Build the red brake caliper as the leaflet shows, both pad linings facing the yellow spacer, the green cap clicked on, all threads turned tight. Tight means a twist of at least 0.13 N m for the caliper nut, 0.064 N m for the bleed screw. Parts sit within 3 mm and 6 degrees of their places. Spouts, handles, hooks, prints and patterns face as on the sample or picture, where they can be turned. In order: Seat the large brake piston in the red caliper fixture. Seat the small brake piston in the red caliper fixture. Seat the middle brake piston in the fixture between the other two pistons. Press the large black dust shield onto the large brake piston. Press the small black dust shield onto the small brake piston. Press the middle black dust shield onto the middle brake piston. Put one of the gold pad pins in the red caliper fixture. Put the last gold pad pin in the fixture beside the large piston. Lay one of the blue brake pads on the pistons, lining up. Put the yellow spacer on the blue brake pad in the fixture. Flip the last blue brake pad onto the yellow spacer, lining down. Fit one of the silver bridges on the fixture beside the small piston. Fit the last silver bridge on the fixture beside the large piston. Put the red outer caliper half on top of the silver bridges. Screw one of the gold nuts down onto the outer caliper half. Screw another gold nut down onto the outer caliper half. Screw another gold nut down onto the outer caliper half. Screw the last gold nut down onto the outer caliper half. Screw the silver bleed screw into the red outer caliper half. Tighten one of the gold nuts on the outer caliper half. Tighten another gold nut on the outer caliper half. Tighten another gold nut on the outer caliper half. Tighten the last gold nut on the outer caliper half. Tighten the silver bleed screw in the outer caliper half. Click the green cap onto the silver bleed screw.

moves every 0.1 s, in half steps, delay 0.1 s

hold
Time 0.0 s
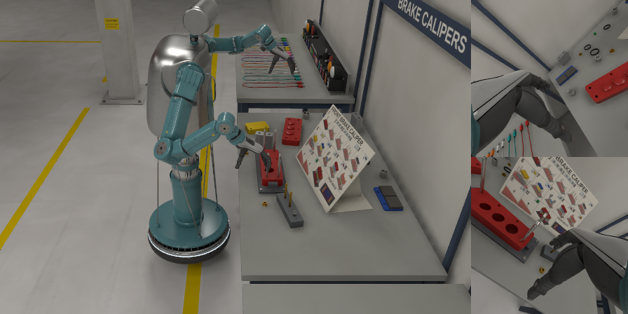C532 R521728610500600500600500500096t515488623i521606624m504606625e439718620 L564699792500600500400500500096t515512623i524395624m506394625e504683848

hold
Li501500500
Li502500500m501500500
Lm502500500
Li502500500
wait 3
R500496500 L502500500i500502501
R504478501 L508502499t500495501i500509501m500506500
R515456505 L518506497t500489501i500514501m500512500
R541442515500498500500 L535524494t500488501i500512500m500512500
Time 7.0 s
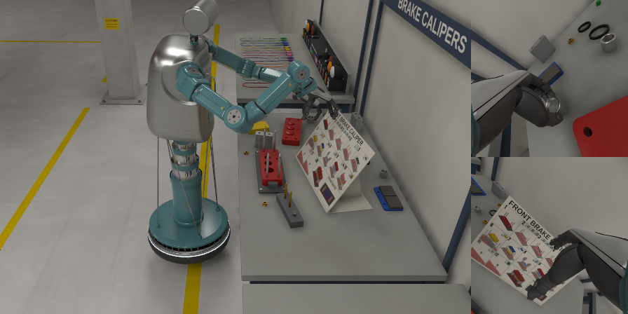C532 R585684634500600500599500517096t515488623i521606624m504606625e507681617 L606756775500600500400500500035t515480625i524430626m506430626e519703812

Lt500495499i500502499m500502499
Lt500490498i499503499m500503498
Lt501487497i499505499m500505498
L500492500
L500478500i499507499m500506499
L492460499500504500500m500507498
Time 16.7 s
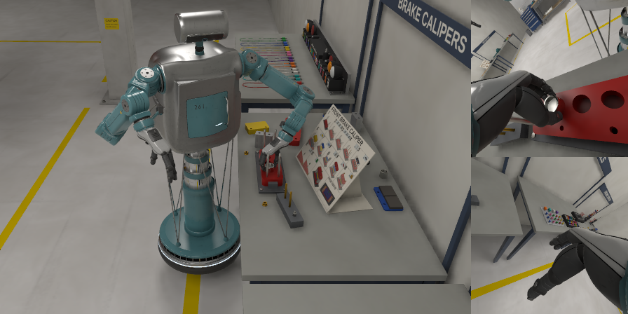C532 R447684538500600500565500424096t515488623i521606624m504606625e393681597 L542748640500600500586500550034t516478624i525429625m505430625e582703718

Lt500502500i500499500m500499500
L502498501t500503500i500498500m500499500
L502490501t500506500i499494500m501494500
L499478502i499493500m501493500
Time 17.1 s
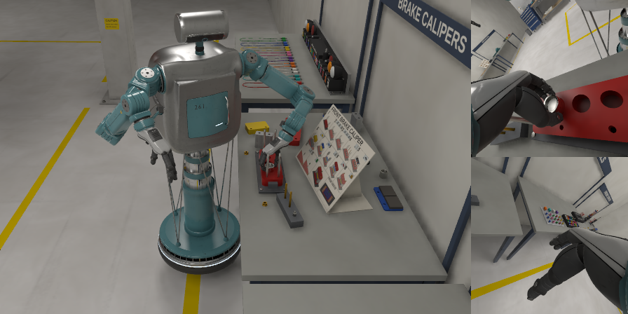C532 R447684538500600500565500424096t515488623i521606624m504606625e393681597 L542747640500600500586500550040t516482624i524426626m505426625e583702718

L499472502m501493500
L498474499i500498500m501498500
L498484499
Lt499500500i500501500m500501500
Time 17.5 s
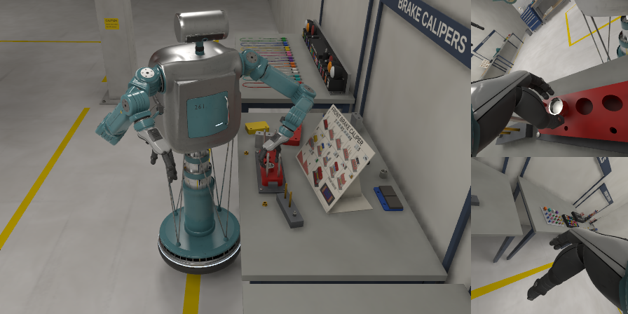C532 R447684538500600500565500424096t515488623i521606624m504606625e393681597 L542742640501600500586499550049t516485624i524421626m507421625e583701717

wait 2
Lt500494500i500506500m500506500
Lt500488500i500511500m500511500
L502502501t500488500i500512500m500512500
Lt500497500i500502500m500501500
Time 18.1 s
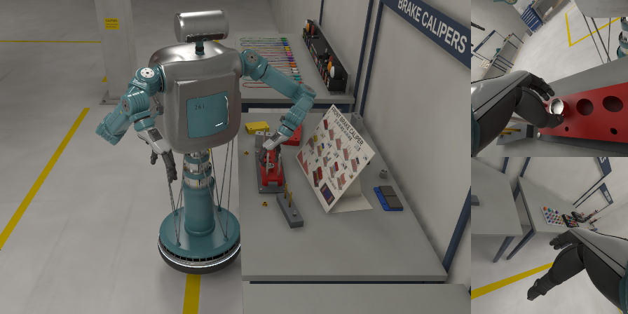C532 R447684538500600500565500424096t515488623i521606624m504606625e393681597 L542742640500600500586500550039t515481624i524426626m506426625e583701717

Lt501489497i499506498m500505498
Lt500498500i500502500m500503500
Lt501494499i500505499m500505499
L500502500t501488497i499508499m500507498
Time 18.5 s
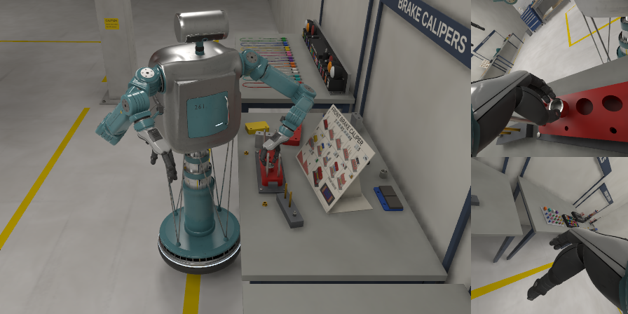C532 R447684538500600500565500424096t515488623i521606624m504606625e393681597 L542742640500600500586500550021t515470623i523434625m506434625e583701718

L500510500t500500501i500501500m500501500
L501518498t500493498i500503499m500504499
L503522499t499508502i501495501m500497502
L502532501500500500500t498508502
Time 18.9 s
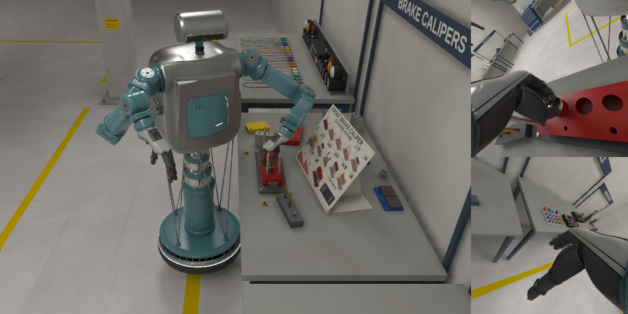C532 R447684538500600500565500424096t515488623i521606624m504606625e393681597 L542743640500600500586500551011t517464622i523439624m506438624e583701718

L504540501t498511503i501495502
L506544502t497511503i501494502m500496502
L506538500t497512503i501493503m500494503
L508532501t496513502i501492502m500493503
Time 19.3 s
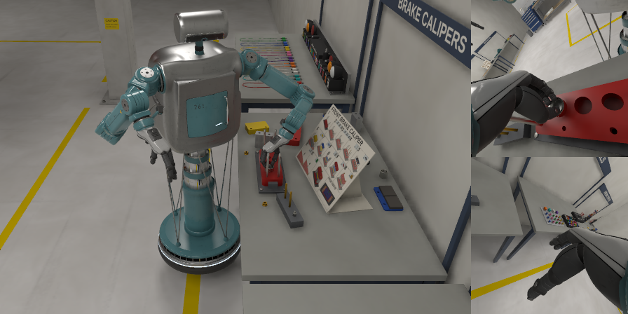C532 R446684538500600500565500424096t515488623i521606624m504606625e393681597 L542746640500600499586501551012t517466623i524439624m506439623e583702718

L506526500t496513502i500491502m500493503
Lt496512502i500491502m501493503
Lt499500500i500492502
Lt501495499i500492502m501494503
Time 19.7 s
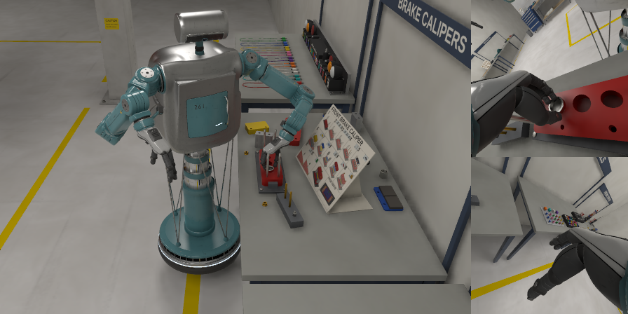C532 R447684538500600500565500424096t515488623i521606624m504606625e393681597 L542747640499600499586501550028t513479626i524436625m506436624e582703718

Lt502493499i500492502
Lm500494503
L499522502i500491502
hold
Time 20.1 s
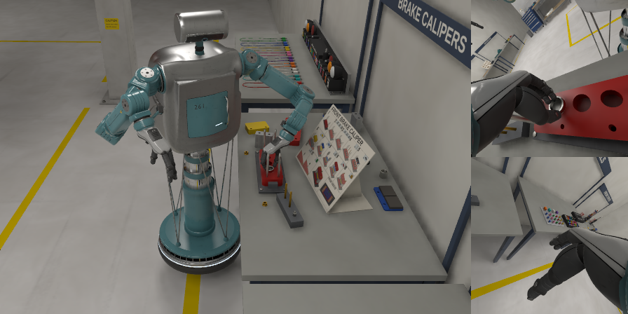C532 R447684538500600500565500424096t515488623i521606624m504606625e393681597 L542746640499600499586501550022t515473625i524436625m506435625e583702719

hold
L497522501t500499500
L495522502i501490502m501493504
Lt501498500
L495522502
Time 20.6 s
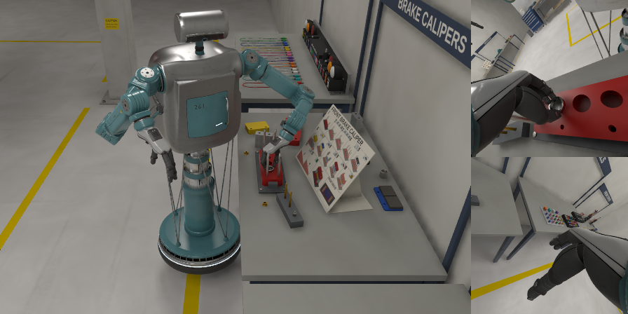C532 R447684538500600500565500424096t515488623i521606624m504606625e393681597 L542746640499600498586501551022t515473625i523436625m506436625e583703719

hold
Lt501498499i501490502m501491504
Li501489502
L497510503t501504499i501484501m501485503
L497488503t500511500i501476501m501478503e506488496
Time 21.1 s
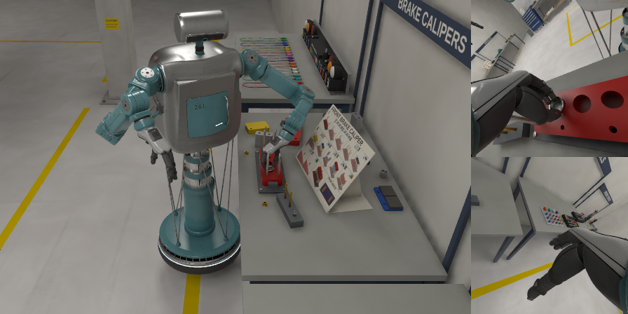C532 R447684538500600500565500424096t515488623i521606624m504606625e393681597 L542746640500600498586501551021t515471624i523434625m506436625e583702719

L497454501503498499500t500513500i500485499m501476501
L498416499501496498500t499508500i500500499m500490499
L501398503500492500500i500508499m499504498
L502396505500488500500i500508500m499510499
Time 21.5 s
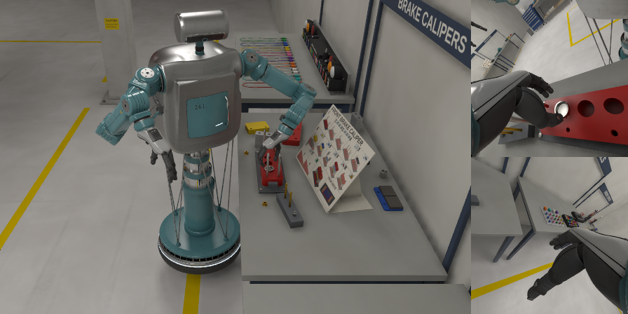C532 R447684538500600500565500424096t515488623i521606624m504606625e393681597 L541737640500600500586500552053t515482624i524416626m507413627e584699718

L506408519502482501500
L514424542502480501500m500504499
L524448567500478500500
L531470588500476500500
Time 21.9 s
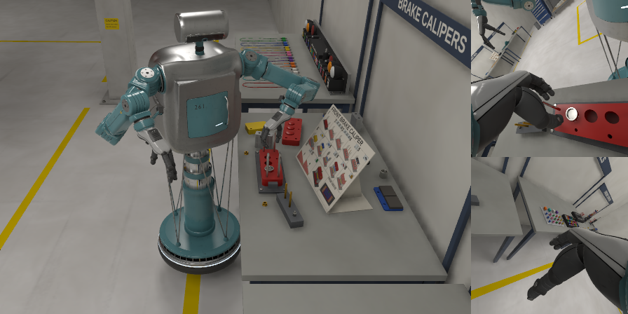C532 R447684538500600500565500424096t515488623i521606624m504606625e393681597 L543716647501600500578500563045t515483624i524424626m506423625e590688725

L535488601500476500500
L536496605502476501500
L538500604501474503500
L543502602501474503500
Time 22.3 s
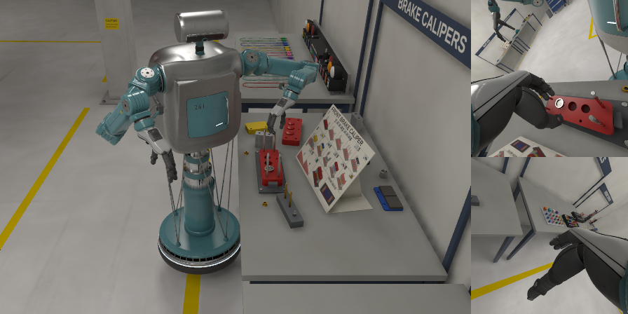C532 R447684538500600500565500424096t515488623i521606624m504606625e393681597 L551714668500600500565500576044t515483624i524424626m506424625e588669756

L553502599500474500500e424340617
L561500595501474498500e412378598
L566498591500474500500e410418580
L569500590502474501500
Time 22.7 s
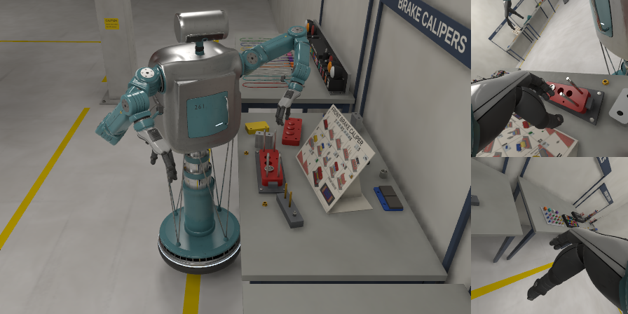C532 R447684538500600500565500424096t515488623i521606624m504606625e393681597 L560714686500600499552500586044t515483624i524424626m506424625e576646774

L573504585502474501500
L576506582501474498500
L578514578501476498500
L580524572502476501500
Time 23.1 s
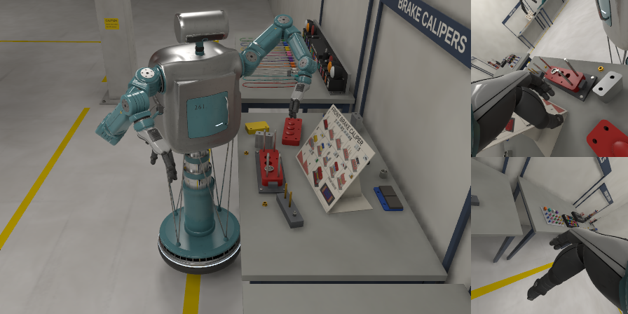C532 R447684538500600500565500424096t515488623i521606624m504606625e393681597 L577715706500600499532501595044t515483624i524424626m506424625e558639787

L583536565502474501500
L585544557503474499500
L586550551503476499500
L585554547501476498500
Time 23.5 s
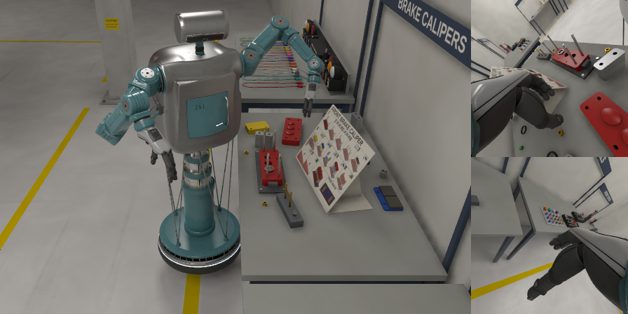C532 R447684538500600500565500424096t515488623i521606624m504606625e393681597 L594722719500600500514500599044t515483624i524424626m506424625e558644789

L582558543501480498500
L576562541500486500500
L562560534500492500500
L539552521501496498500
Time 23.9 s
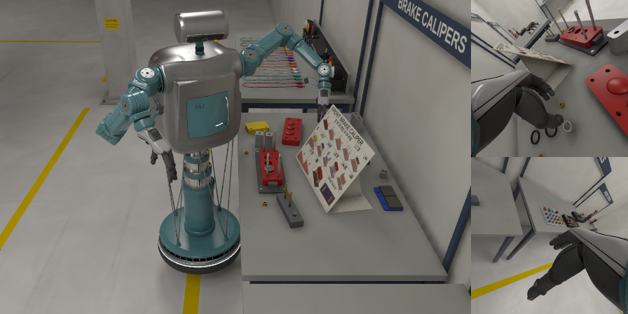C532 R447684538500600500565500424096t515488623i521606624m504606625e393681597 L609733727500600499502501600044t515483624i524424626m506424625e563651788

L520536510
L507518503
hold
hold
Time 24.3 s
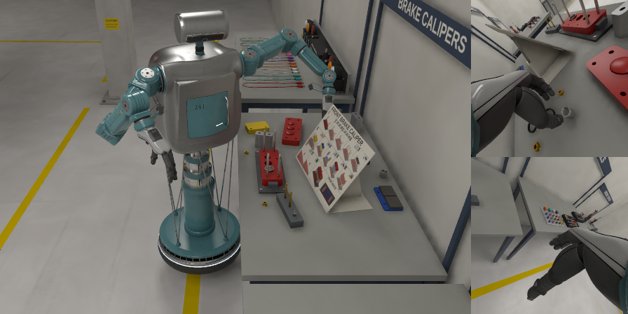C532 R447684538500600500565500424096t515488623i521606624m504606625e393681597 L615741730500600499501501600044t515483624i524424626m506424625e567656785

hold
L498518499
L499536502
L499548502502500501500
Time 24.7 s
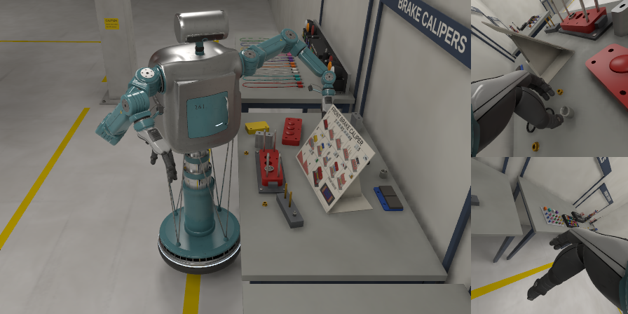C532 R447684538500600500565500424096t515488623i521606624m504606625e393681597 L615745730500600499500501600044t515483624i524424626m506424625e568657785

L499550502
L500546500
L500538500
L500522500
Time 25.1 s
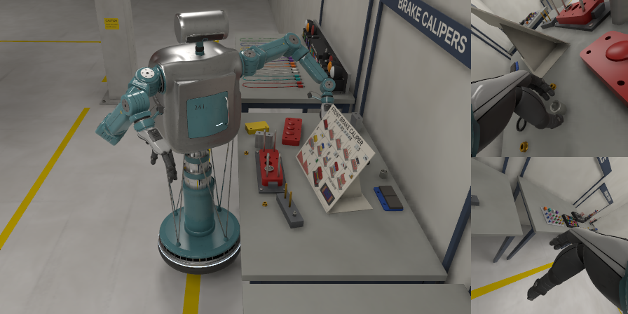C532 R447684538500600500565500424096t515488623i521606624m504606625e393681597 L615754730500600500500500600044t515483624i524424626m506424625e571662782

hold
hold
hold
L500502500t500496500i500506499m500505500
hold
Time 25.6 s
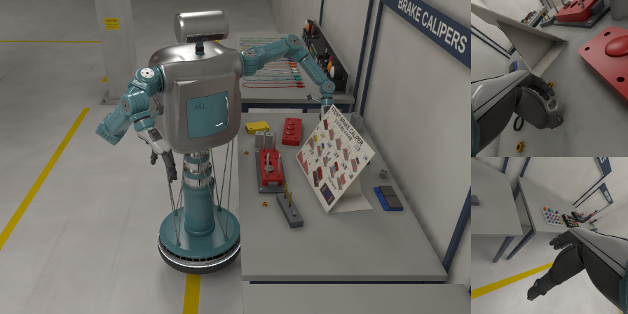C532 R447684538500600500565500424096t515488623i521606624m504606625e393681597 L615755731500600500500500600044t515483624i524424626m506424625e571662782

Li500505500
Lt500497500i500504500m500505500
Lt500497500i500504500
Lt500497500i500505500m500504500
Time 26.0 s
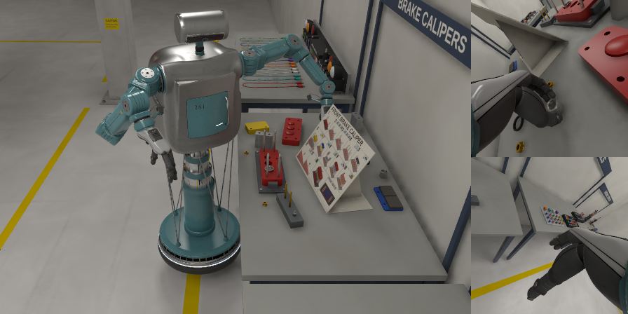C532 R447684538500600500565500424096t515488623i521606624m504606625e393681597 L615756731500600500500500600032t515478624i524431625m506431625e571662782

Lt500497500i500504500m500505500
Lt500496500i500504500
Li500504500m500505500
Lt500496500i500504500m500505500
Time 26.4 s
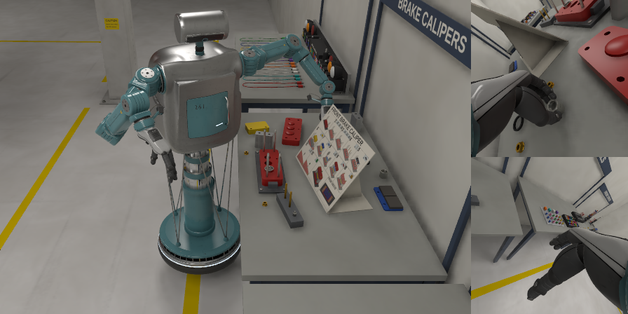C532 R447684538500600500565500424096t515488623i521606624m504606625e393681597 L615756731500600500500500600024t515475624i524436625m506435625e571662782

Lt500501500i500504500m500502500
Lt500499500i499500500
Lt500493499i499501500m500502499
Lt501488498i499503499m500504498
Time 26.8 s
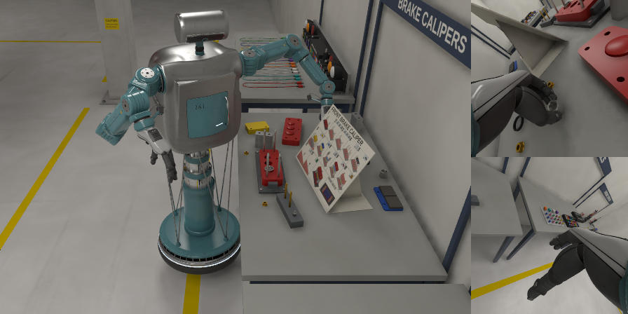C532 R447684538500600500565500424096t515488623i521606624m504606625e393681597 L615756731500600500500500600023t515475624i524437625m506437625e571662782

Lt501487497i499505498m500505498
L500492500t501487497i499507498m500507498
L498478499
L494454493
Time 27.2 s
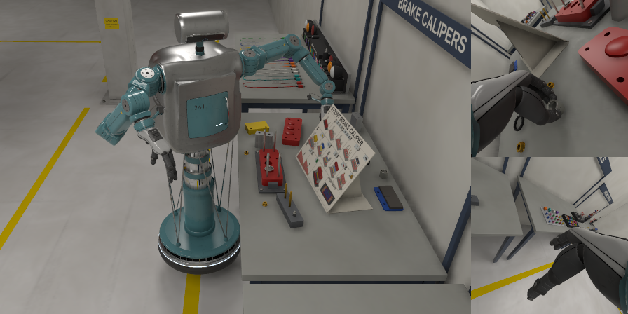C532 R447684538500600500565500424096t515488623i521606624m504606625e393681597 L615754730500600500500500600021t515473624i524438625m507437626e571661782

L484432486
L472414477
L464404470
L458398463
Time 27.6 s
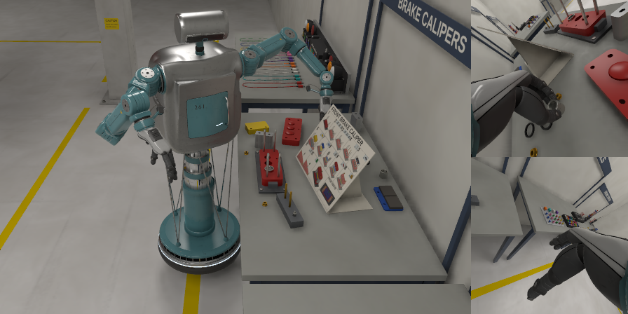C532 R447684538500600500565500424096t515488623i521606624m504606625e393681597 L610737726501600501500499600021t515473624i524438625m507437626e564652787

L456398462
L455400462
L455402460
L450406456499504502500
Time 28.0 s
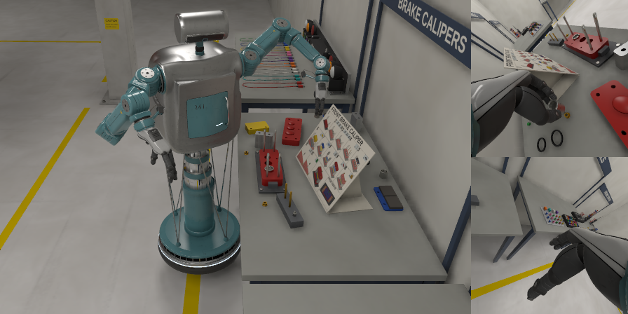C532 R447684538500600500565500424096t515488623i521606624m504606625e393681597 L600715718501600501500499600021t515473624i524438625m507437626e557642789

L446412450499510502500
L436428442497522501500
L426448434497536501500
L418468427499548502500
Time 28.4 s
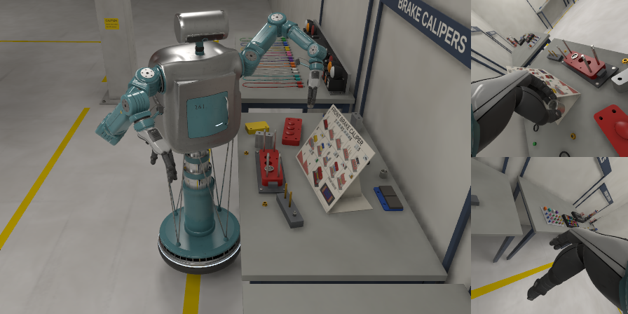C532 R447684538500600500565500424096t515488623i521606624m504606625e393681597 L587700706501600500516500599021t515473624i524438625m507437626e556638788

L415486425500554500500
L413496423500556500500
L413500423499556502500
L417500426499554502500
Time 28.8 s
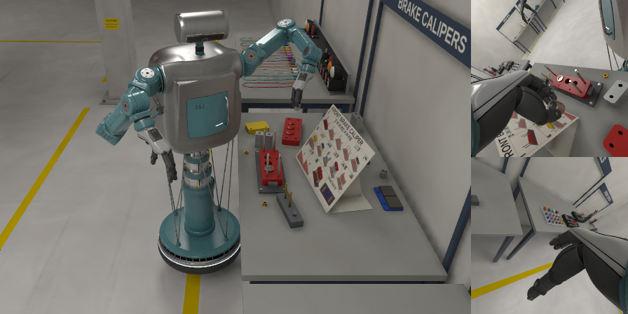C532 R447684538500600500565500424096t515488623i521606624m504606625e393681597 L569698690501600501553499585021t515473624i524438625m507437626e571645778

L421500430499550502500
L425502433499546502500
L427510432497546501500
L427522432497548501500e545626350
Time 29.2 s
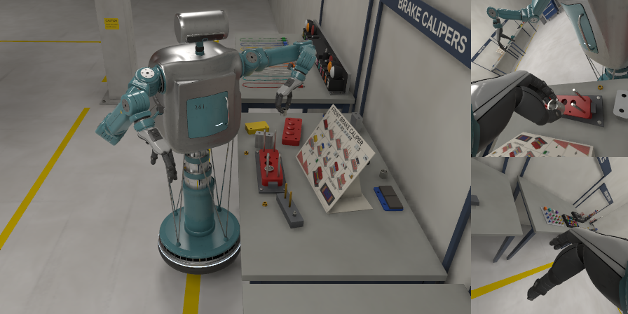C532 R447684538500600500565500424096t515488623i521606624m504606625e393681597 L553699676500600500579499561021t515473624i524438625m507437626e589668755

L434548441499552502500e520600367
L447574454500552500500
L469598474500554500500
L486610491499554502500
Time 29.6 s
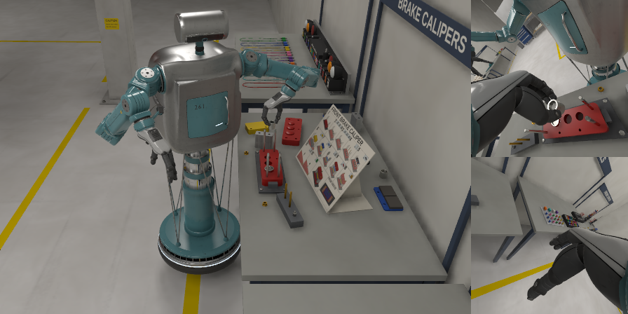C532 R447684538500600500565500424096t515488623i521606624m504606625e393681597 L542713666500600501596500527021t515473624i524438625m507437626e590687732

L496614499499546502500
L498610499498534499500
L500590500498520499500
L500568500
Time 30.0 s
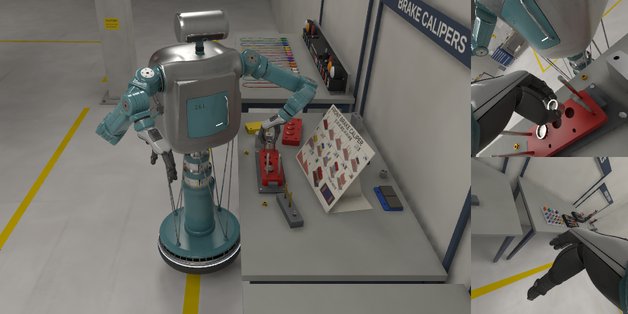C532 R447684538500600500565500424096t515488623i521606624m504606625e393681597 L541736666499600500600501502021t515473624i524438625m507437626e586697729

L500538500t500488497i500505498m499507497
L500514500
hold
hold
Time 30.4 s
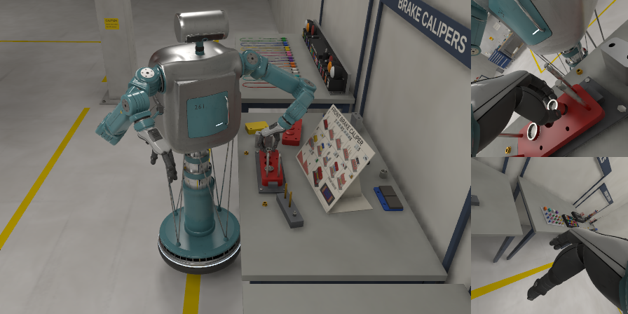C532 R447684538500600500565500424096t515488623i521606624m504606625e393681597 L542741666500600500600500501020t515473624i525438625m506438625e585698730

L500498500501500498500
L500500500t500486497i499505499m500507497
L497508501t501479493i498509497m500511495
L496516500t501477492i498510497m500512494
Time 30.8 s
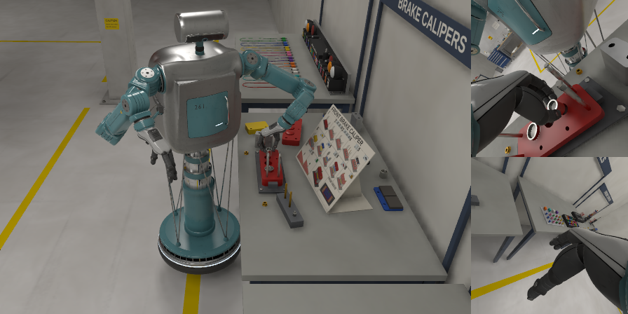C532 R447684538500600500565500424096t515488623i521606624m504606625e393681597 L542741666500600500600500501020t515473624i525438625m506438625e585698729

L496516500t501476492i498511497m499513494
L498512499
hold
L499504497
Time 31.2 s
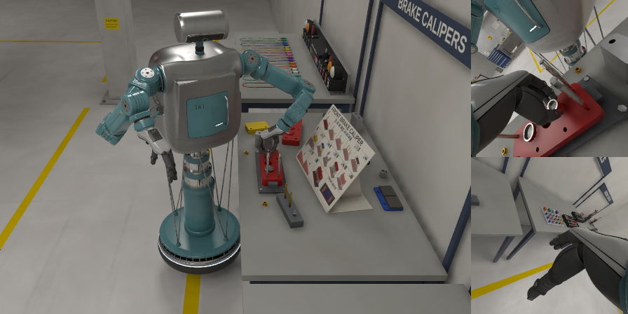C532 R447684538500600500565500424096t515488623i521606624m504606625e393681597 L541744666500600500600500501019t515472624i525439625m506438625e585700730

L498502499
L499502502
L501500503
L504500501
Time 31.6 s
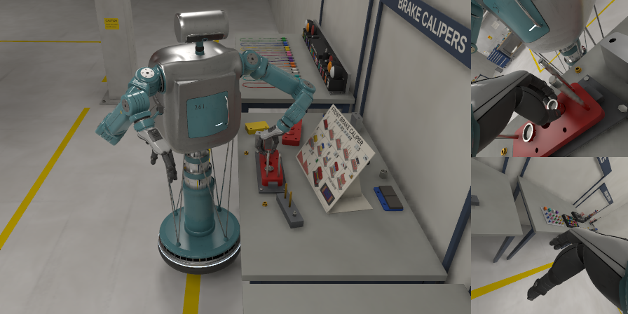C532 R447684538500600500565500424096t515488623i521606624m504606625e393681597 L541744666500600500600500501019t515472624i525439625m506438625e585700730

L502502501
L500504500
L498504499
hold
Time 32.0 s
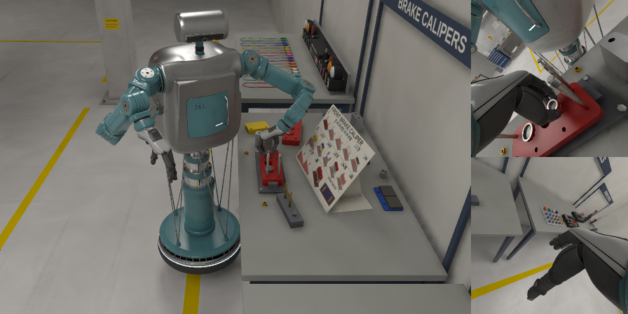C532 R447684538500600500565500424096t515488623i521606624m504606625e393681597 L541745666500600500600500501019t515472624i525439625m506438625e585700730

hold
L501508498
L503516499500502500500
L503520499
L504524500
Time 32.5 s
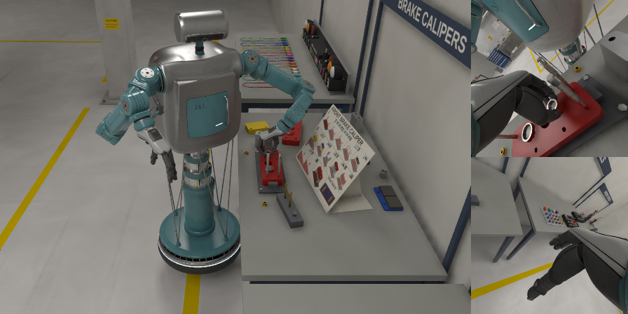C532 R447684538500600500565500424096t515488623i521606624m504606625e393681597 L541745666500600500600500501018t515472624i525439625m506438625e584700730

L505526498
L504528500i497511496
L504524500
hold
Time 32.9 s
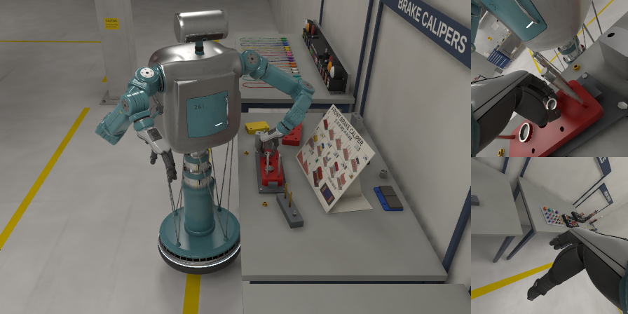C532 R446684538500600500565500424096t515488623i521606624m504606625e393681597 L541748666500600500600500500018t515472624i525439625m506438625e584701730

L505516498
hold
hold
L504510500t501488497i499506498m500506498
L504504500t499500500i500501500m500501500
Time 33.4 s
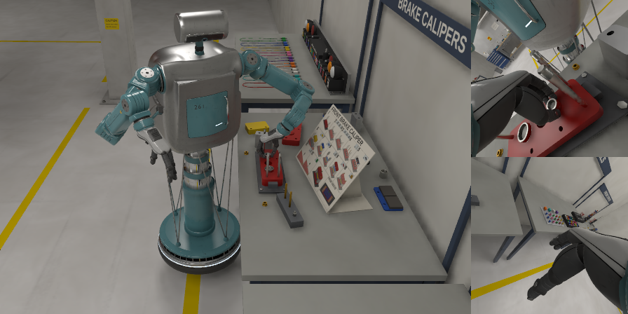C532 R447684538500600500565500424096t515488623i521606624m504606625e393681597 L541748666500600500600500500018t515472624i525438625m505438625e584701730

L504500500t500501500i500499500m500499500
L504498500t500502500i500499500m500499500
Lt500502500i499498500m500499500
L503498499t500503500i499498500m500499500
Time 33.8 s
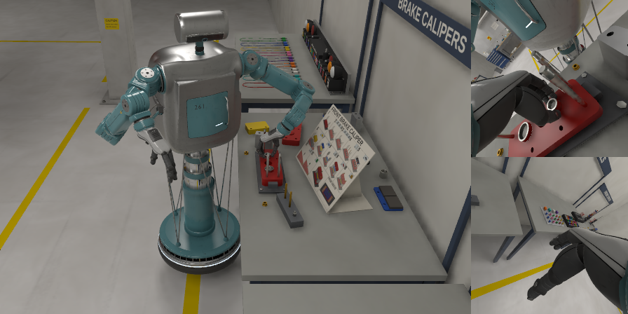C532 R447684538500600500565500424096t515488623i521606624m504606625e393681597 L541748666500600500600500500023t515473624i525436626m505435625e584701730

L500488500t500506500i499491499m500493499
L500476500t500504500i499491499m501492499
L499470502
L499470502i500498500m501497500
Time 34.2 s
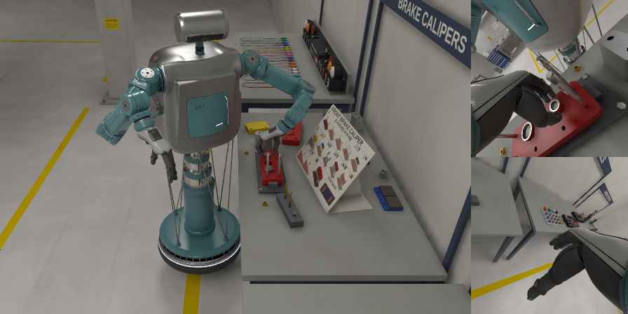C532 R447684538500600500565500424096t515488623i521606624m504606625e393681597 L541744666500600500600500500036t515478624i524426625m506427625e585700729

L499482502i500501500m500500501
L500494500
hold
hold
hold
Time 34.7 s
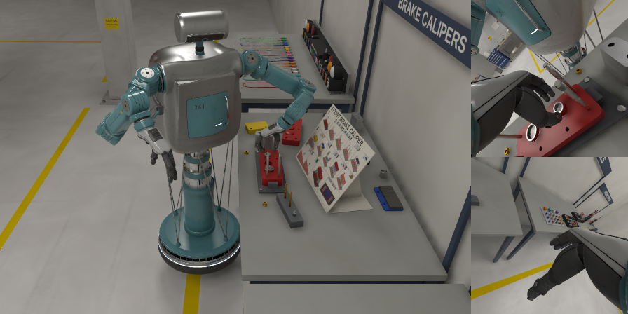C532 R447684538500600500565500424096t515488623i521606624m504606625e393681597 L541741666500600500600500500036t515479624i524427625m506427625e585699729

L500508500t501495501i500504501m500506500
L500514500t501490501i500510501m500511500
Lt500489500i500511500m500512500
L500504500t500497499i500503499m500502499
Lt501490497i499506498m500505498
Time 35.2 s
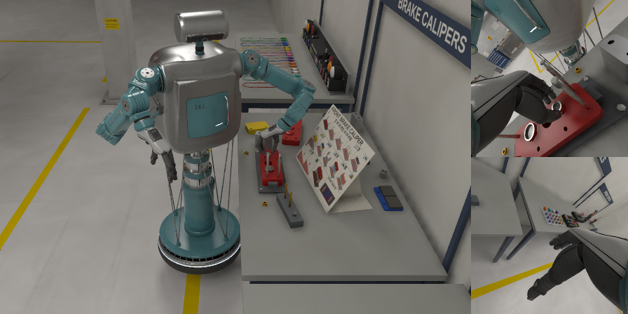C532 R447684538500600500565500424096t515488623i521606624m504606625e393681597 L541743666500600500600500500020t515471625i524435626m506436626e585700729

Lt500497500i500504500m500503500
Lt501493498i499504499m500505499
Lt501488496i499506498m500507497
L502508501t499502501i500501501m500500501
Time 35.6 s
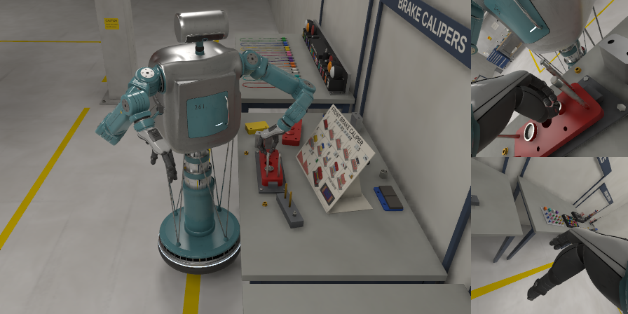C532 R447684538500600500565500424096t515488623i521606624m504606625e393681597 L541743666500600500600500500008t516464623i523441625m506441624e585700729

L502518501t499501501i500500501m500500501
L503524499t500496499i500503500m500503500
L503528497t499505502i501498501m500498501
L503536497t499506502
